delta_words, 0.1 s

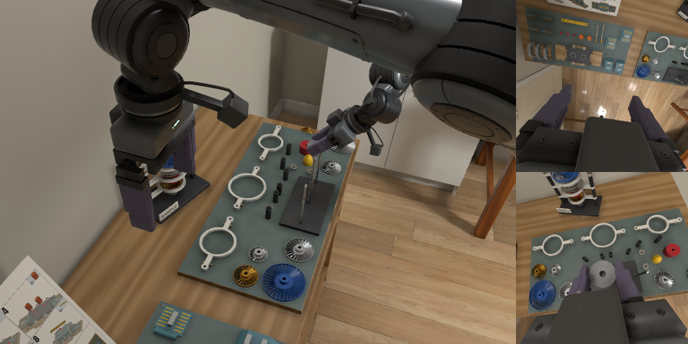R 171 787 962, -63 74 22, 34 0 94, 40. L -102 417 416, 0 100 0, 35 0 94, 94. Base. Camera 1042, 2 68 73, 100 -3 0

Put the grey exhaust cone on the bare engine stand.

R right 4 down 8 away 5 tipaway 0 close 10 L right 0 tipaway 0 B500500500
